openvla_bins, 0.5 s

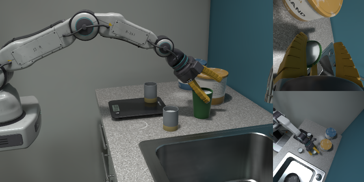R 265 0 1085, 72 62 31, 69 -71 -17, 82. Camera 477, -3 -94 -34

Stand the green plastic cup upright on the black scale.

128 121 126 128 128 128 168
